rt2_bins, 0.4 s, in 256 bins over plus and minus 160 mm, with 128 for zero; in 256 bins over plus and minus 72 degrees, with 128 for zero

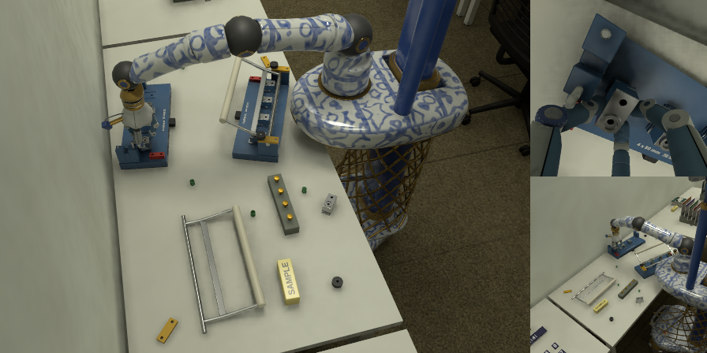R 680 -17 61, 2 -2 -100, -17 -99 2, 24, tips 0 -24 148, 13 12 148, -14 12 147. Base. Camera 575 1054 1158, -15 -60 -78, -97 25 0

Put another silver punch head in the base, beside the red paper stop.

0 128 128 122 128 128 128 239 128 128 128 128 128 128 128 128 128 128 128 128
